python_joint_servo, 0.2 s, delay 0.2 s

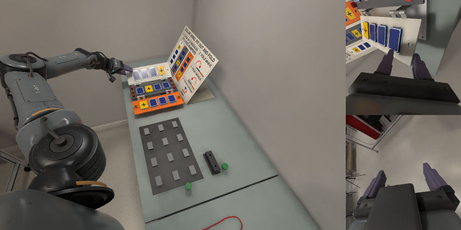R joints -55 56 -92 135 -72 -93 13, -417 -257 949, -78 -20 -59, 15 86 -49, 94. L joints 81 120 -112 66 -14 28 130, 172 915 886, 66 33 -67, -74 43 -52, 47. Torso joints 334. Base. Head 72 52. Camera 184 72 1461, 20 59 -78, 95 -32 0
right.servo_j([-0.957, 0.978, -1.606, 2.364, -1.257, -1.631, 0.218])
right.gripper.move(0.094)
left.servo_j([1.421, 2.092, -1.959, 1.157, -0.244, 0.493, 2.270])
left.gripper.move(0.047)
torso.move(0.334)
base.move(0.000, 0.000, 0.000)
head.move(1.248, 0.902)

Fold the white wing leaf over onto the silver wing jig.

right.servo_j([-0.956, 0.980, -1.605, 2.365, -1.258, -1.628, 0.218])
left.servo_j([1.266, 2.193, -1.866, 1.360, -0.186, 0.434, 2.061])
left.gripper.move(0.046)
torso.move(0.335)
